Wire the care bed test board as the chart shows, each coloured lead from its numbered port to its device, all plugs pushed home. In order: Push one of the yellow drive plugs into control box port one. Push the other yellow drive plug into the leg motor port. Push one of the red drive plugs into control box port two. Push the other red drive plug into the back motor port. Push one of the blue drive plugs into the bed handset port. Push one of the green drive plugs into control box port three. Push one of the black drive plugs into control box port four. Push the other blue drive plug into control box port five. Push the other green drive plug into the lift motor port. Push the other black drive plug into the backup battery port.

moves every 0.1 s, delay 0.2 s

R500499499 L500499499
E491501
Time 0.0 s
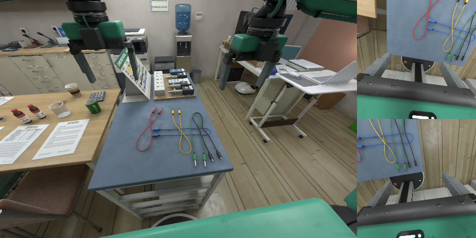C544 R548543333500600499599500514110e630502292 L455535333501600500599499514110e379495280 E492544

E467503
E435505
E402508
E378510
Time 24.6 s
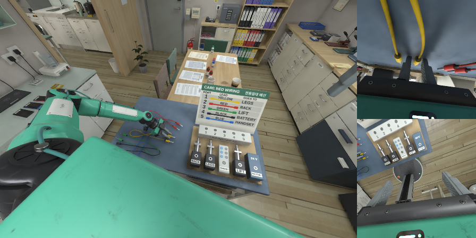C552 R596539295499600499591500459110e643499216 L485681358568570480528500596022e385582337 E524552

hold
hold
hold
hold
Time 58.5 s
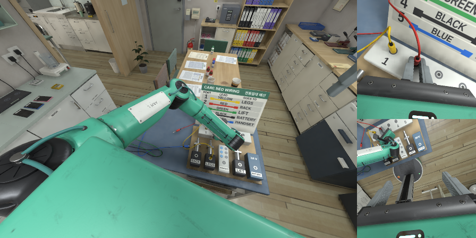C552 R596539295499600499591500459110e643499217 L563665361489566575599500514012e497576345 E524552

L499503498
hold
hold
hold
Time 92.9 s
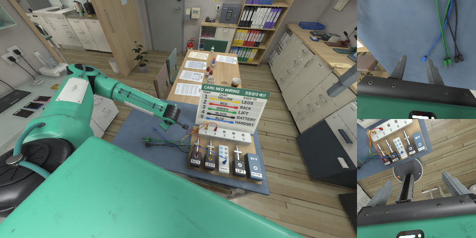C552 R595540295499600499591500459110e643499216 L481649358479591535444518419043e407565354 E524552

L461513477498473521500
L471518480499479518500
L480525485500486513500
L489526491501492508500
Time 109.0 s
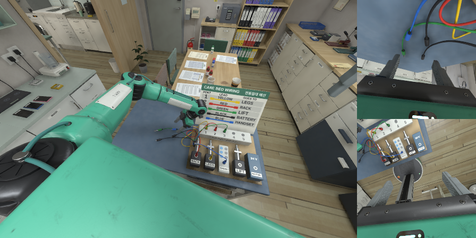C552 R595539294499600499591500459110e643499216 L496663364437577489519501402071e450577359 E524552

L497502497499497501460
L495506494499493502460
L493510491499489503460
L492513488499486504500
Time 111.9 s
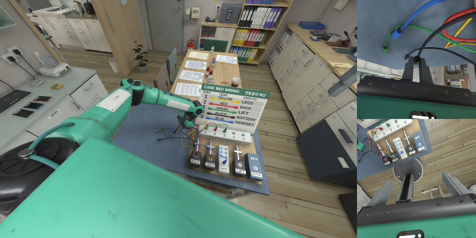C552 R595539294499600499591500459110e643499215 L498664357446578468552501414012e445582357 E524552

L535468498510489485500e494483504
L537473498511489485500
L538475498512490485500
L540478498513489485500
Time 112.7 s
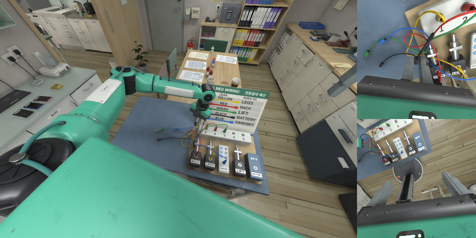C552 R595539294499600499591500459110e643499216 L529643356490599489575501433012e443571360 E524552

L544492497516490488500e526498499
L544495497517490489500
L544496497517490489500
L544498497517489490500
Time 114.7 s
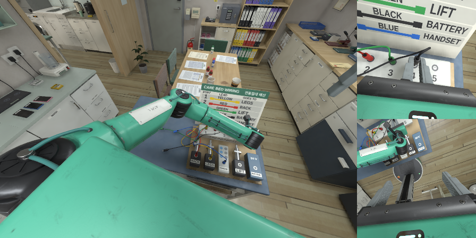C552 R595539294499600499591500459110e642498216 L591656354515571569598500479012e499584340 E524552

L499507500
L498503499
L498504500e503500498
hold
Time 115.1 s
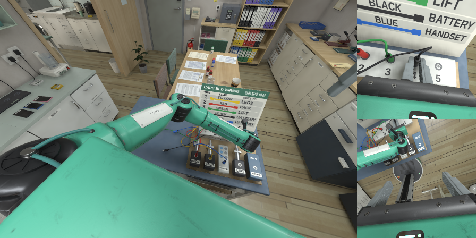C552 R595539295499600499591500459110e642498216 L591662354515570570598500479012e499588338 E524552

hold
hold
L499506500
L499511499
L499514499
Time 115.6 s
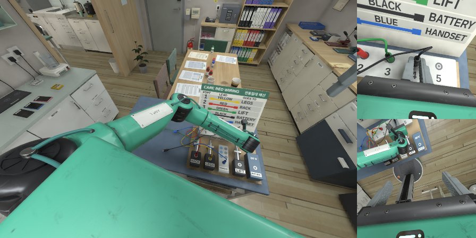C552 R595540295499600499591500459110e642499216 L591663354516569570598500479012e500588338 E524552

L498515498
L498513498
hold
L498509499
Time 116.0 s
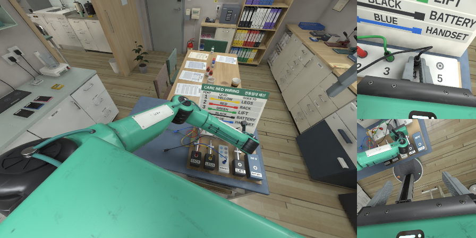C552 R595540295499600499591500459110e643499217 L592664355516568572598500479012e501590337 E524552

L499504500
L499504500497500501500
hold
hold
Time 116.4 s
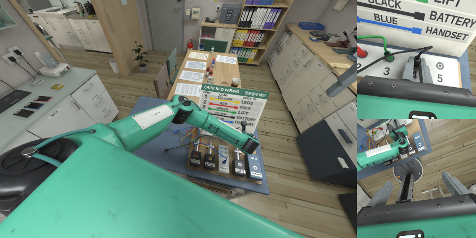C552 R596540295499600499591500459110e643499217 L591664355515569571598500479012e500590337 E524552

hold
L499503499499500500517
L499502499
L499500500
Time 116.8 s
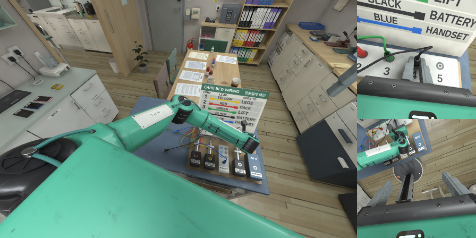C552 R595539295499600499591500459110e643499217 L591664355515569571598500479012e501590337 E524552

hold
L498496499
L498496498
L497492495
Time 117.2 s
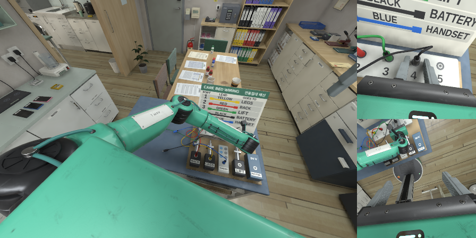C552 R595540295499600499591500459110e642498216 L591665354515569571598500479029e500590336 E524552

L495485491e500492504
L492476486499501500500e497486509
L487470483497503501500e491483514
L478467485493505502500e479481521
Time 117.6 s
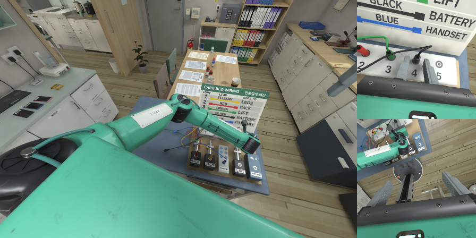C552 R595540295499600499591500459110e642499216 L590660351515569570598500479029e499586339 E524552

L472467490489508503500e468480526
L466474497486510505500e461480527
L463482501484511506514e457482525
L462487504483512507500
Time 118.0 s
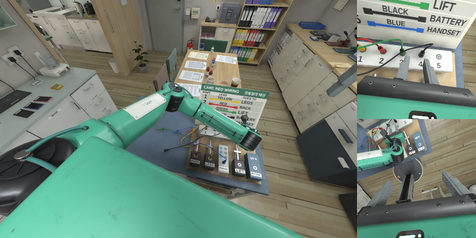C552 R595540295499600499591500459110e642498216 L582648346519576562596500471029e490580347 E524552

L462490506484513508500
L462493507484513509500
L461496508484512509500
L460499508484512510500e465489508
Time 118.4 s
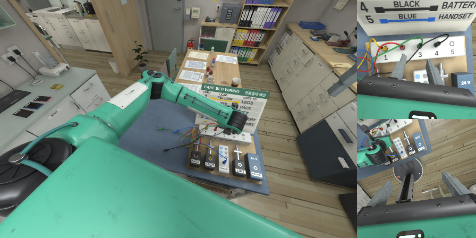C552 R595539294499600499591500459110e643498216 L565641348519591536587501452043e466571358 E524552

L460500509485513511500e471492505
L461501510486513512500e477496503
L460504510486512512500e481498502
L461504510487512513500e485498501
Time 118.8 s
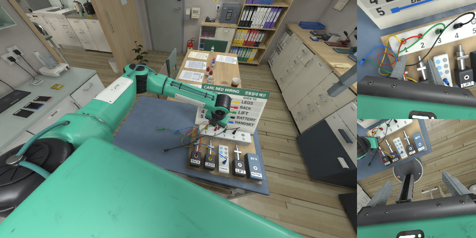C552 R595540294499600499591500459110e643499216 L551641351511598514578500438043e455569360 E524552

L461505510488512513500e489498501
L461508510489512514500
L461510510489513515500
L462511510490513515500
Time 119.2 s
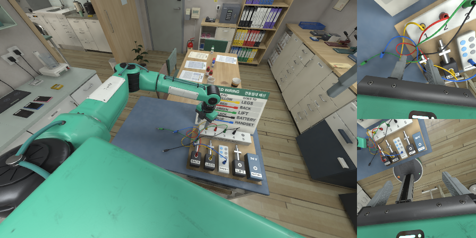C552 R595539294499600499591500459110e643499216 L532643356490599492563500423043e446567361 E524552

L463513511491512516500
L464516511492512516500
L465519510493512516500e511508498
L467524510494512516500e515510497
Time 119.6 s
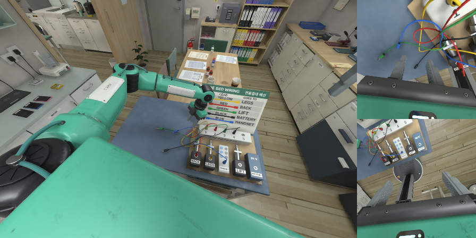C552 R595539294499600499591500459110e643498216 L517648361468593482549500413043e447569360 E524552

L470528509494511515500e517514496
L477531507496509511500e516518495
L485531504498506507500e514519494
L492525501500503504500e513515495
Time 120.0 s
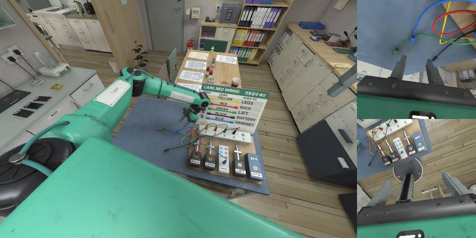C552 R595539294499600499591500459110e643499216 L503659365445581481533500406043e452574359 E524552

L496518500
L499508500
L499502500
hold
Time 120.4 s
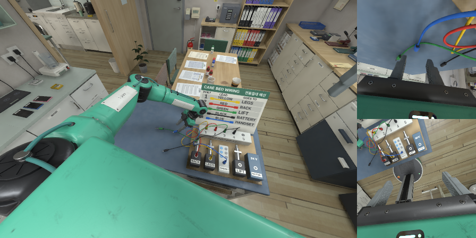C552 R595539294499600499591500459110e643499215 L499670366438576482527500404043e456580357 E524552

hold
L495502498500500497478
L491506497501499494500
L488510497502499492500
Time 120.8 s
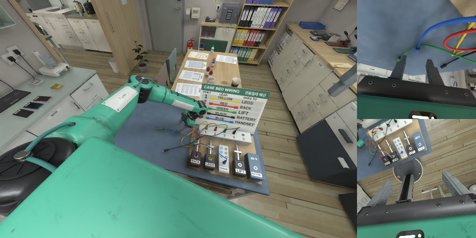C552 R595539294499600499591500459110e643499215 L499671367438577483527500404043e456580357 E524552

L488512497502499492500
L492513498502499495500
L497512499
L499510500
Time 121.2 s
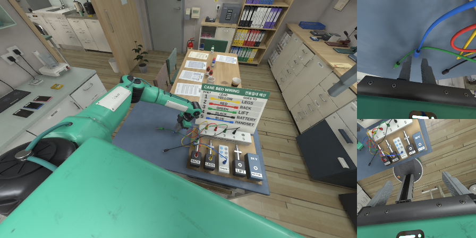C552 R595539294499600499591500459110e643499216 L495676366447583484529500404021e447581358 E524552

L500507499
L499503499
hold
L499499499500500499478
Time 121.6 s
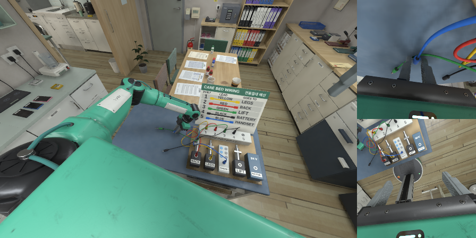C552 R595539294499600499591500459110e643499216 L494680366448584484529500404021e447583357 E524552

L499499499
hold
hold
hold
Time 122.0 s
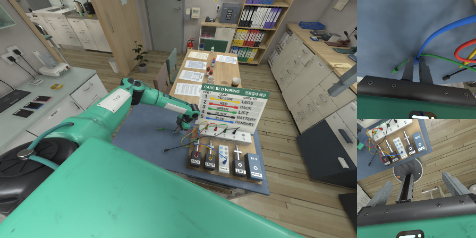C552 R595539294499600499591500459110e643499216 L494680366448584484529500404012e447583357 E524552

hold
L500491499
L501481499500500499500
L506470498501498497500e494482505
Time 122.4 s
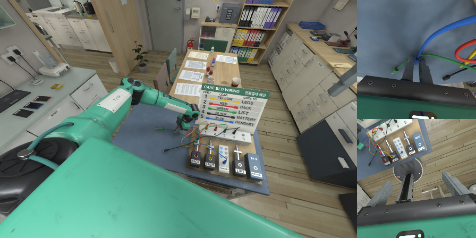C552 R595539294499600499591500459110e643499216 L494680366448584484529500404012e447583357 E524552

L513463497502497494500
L523459496503495491500
L531460495504493489500
L536463494505492487500
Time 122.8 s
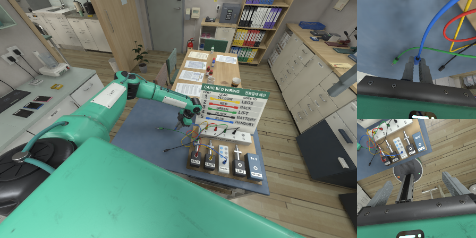C552 R595539294499600499591500459110e643499215 L499666365455588485532500405012e443576359 E524552

L539467493506492485500e502485503
L542470493507491485500
L544473493507491485500
L546478493508491484500
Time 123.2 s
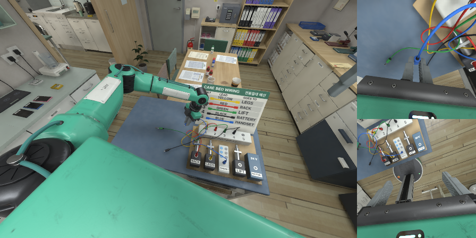C552 R595539294499600499591500459110e643499216 L516650363475596489543501410012e441569360 E524552

L547481493509491484500
L548485492509491485500e519498500
L549487492509492486500
L550490492510492486500
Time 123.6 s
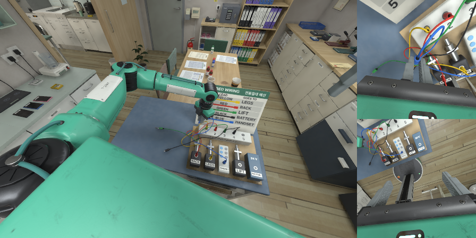C552 R595539294499600499591500459110e643499216 L536641360498600499556500417012e446567361 E524552

L550492492511491486500
L550495492512491486500
L549498493512491486500e536506493
L549500493512491487500
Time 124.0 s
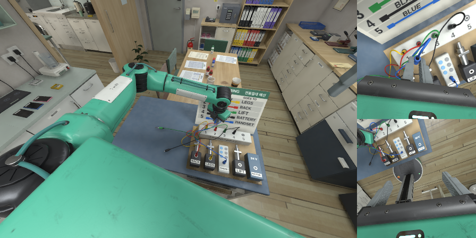C552 R595539294499600499591500459110e643499216 L559637357517597515566500425012e457567360 E524552

L549501493513492488500
L549505493513492489500
L548508493513492489500e546516480
L547513493514492489500e547516476
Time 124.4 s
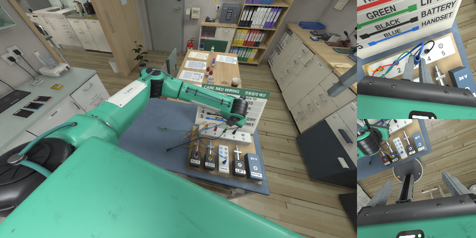C552 R595540294499600499591500459110e643499216 L583639354532587538577500436012e477573354 E524552

L544517493513492490500
L534523494510494493500
L522528496508496495500
L510526499505498497500
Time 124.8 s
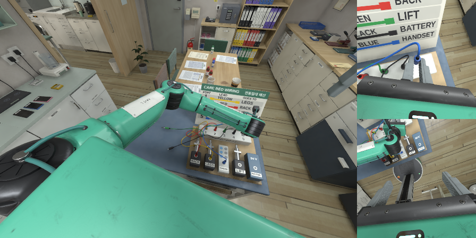C552 R595540294499600499591500459110e642499216 L602647351537574556583500445012e495581343 E524552

L502519500e508511490
L499509500
L498503500
hold
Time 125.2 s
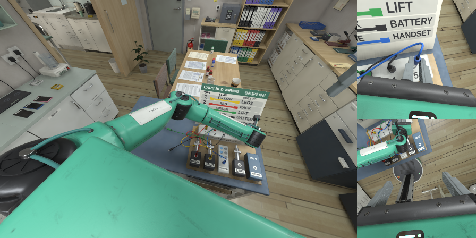C552 R595540295499600499591500459110e642498216 L606655351538571559584500446012e499586339 E524552

hold
hold
hold
L498510500501500499500
L498519501502500499500
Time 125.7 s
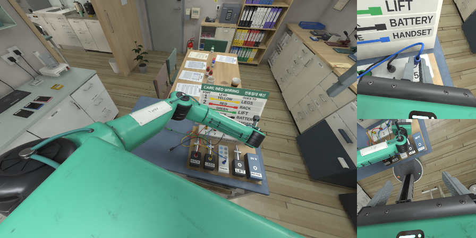C552 R595540294499600499591500459110e642499216 L606656351538571559584500446012e499587338 E524552

L498516501
L498508500
L499504499
L499503500
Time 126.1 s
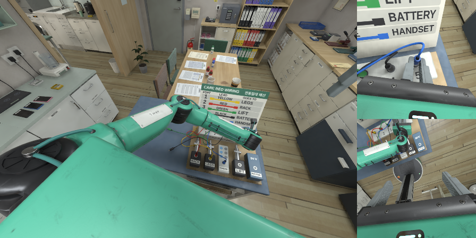C552 R595540295499600499591500459110e642499216 L606662351538570561584500446012e499590336 E524552

hold
L499502500
hold
hold
L499506499
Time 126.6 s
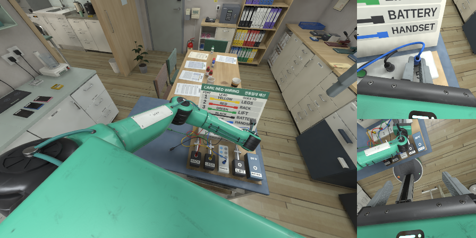C552 R595540295499600499591500459110e643499216 L606663351538569561584500446012e500591336 E524552

L498510499e504503496
L498513498
L498515498
L497513498
L498512498
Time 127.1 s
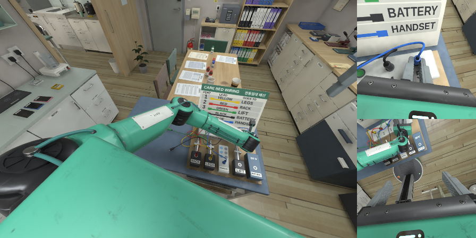C552 R595540295499600499591500459110e643499217 L606665352539568562584500446012e501592336 E524552

L498508499
L498504499
L498503499
hold
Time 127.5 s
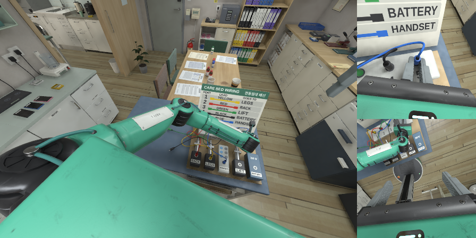C552 R596540295499600499591500459110e643499217 L606665352539568562584500446012e501592336 E524552

hold
L499503499
hold
L499503499499500500518
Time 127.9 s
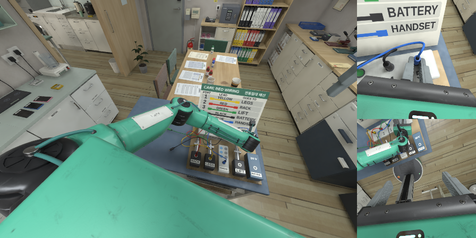C552 R595540295499600499591500459110e643499216 L606664351539569561584500446012e500592335 E524552

L499502499
L499500500
L498497499
L497496499
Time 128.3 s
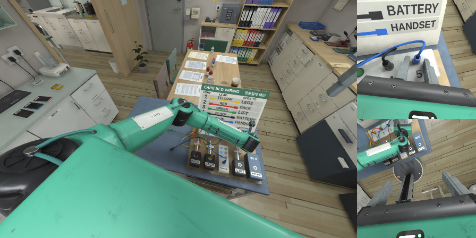C552 R595540295499600499591500459110e642499216 L606665351538569561584500446030e500592335 E524552

hold
L498496499
L496491495
L492484491
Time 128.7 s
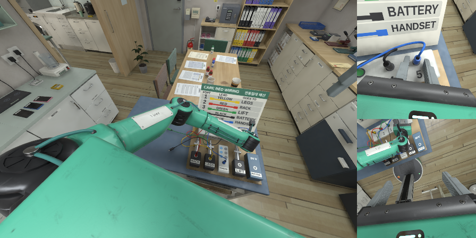C552 R595540294499600499591500459110e642498216 L605665351538569561584500446030e500592336 E524552

L486475487499502501500e491485514
L479468486497504502500e485480520
L471466488494507505500e475476525
L464468492491510507500e467473528
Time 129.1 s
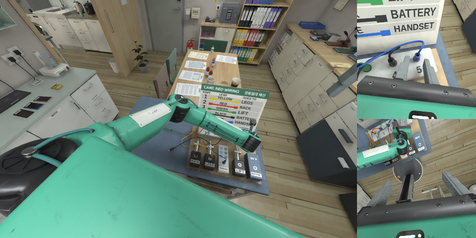C552 R595540295499600499591500459110e642498216 L601656347539570559583500445030e494586342 E524552

L461473497489513509500e463472527
L459481501488514511514e462474523
L458486504488514513500
L457490505488515514500
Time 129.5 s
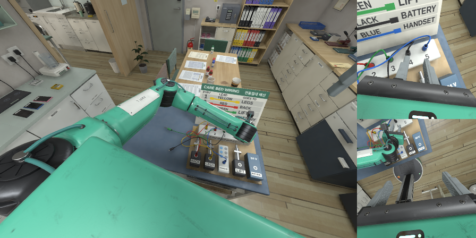C552 R595539295499600499591500459110e642498216 L589644344540580545575501434030e483577351 E524552

L457494506488515514500
L456496508489515514500
L456499509490516515500e475486507
L456501509491516516500e481486505
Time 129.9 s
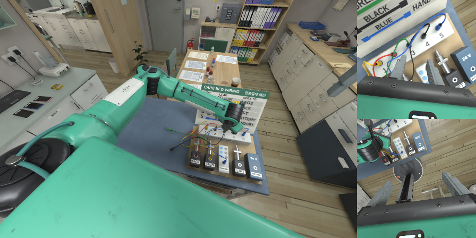C552 R595540294499600499591500459110e643499216 L568640346528594520556501417044e464567359 E524552

L455502509492515516500
L455503510493515516500
L455505511495515517500
L455506511496516518500
